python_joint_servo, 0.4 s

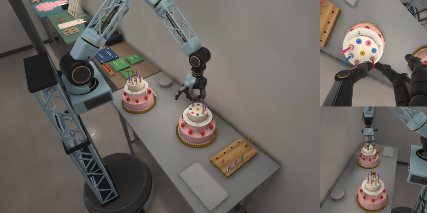R joints -7 47 -48 111 -130 -50 -15, 586 -284 265, -3 8 -100, -58 81 8, 5, tips 0 -15 176, 30 94 176, 0 13 178, -30 95 177. Torso joints 766. Camera 21 -992 1075, 32 65 -69, 86 -50 -8
arm.servo_j([-0.114, 0.825, -0.840, 1.935, -2.276, -0.881, -0.269])
arm.gripper.move(0.005)
arm.move_thumb(0.000, -0.015, 0.176)
arm.move_index(0.030, 0.094, 0.176)
arm.move_middle(0.000, 0.013, 0.178)
arm.move_ring(-0.030, 0.095, 0.177)
torso.move(0.766)

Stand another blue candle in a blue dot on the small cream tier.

arm.gripper.move(0.019)
arm.move_thumb(0.000, -0.022, 0.176)
arm.move_index(0.030, 0.111, 0.167)
arm.move_middle(0.000, 0.020, 0.178)
arm.move_ring(-0.030, 0.112, 0.167)
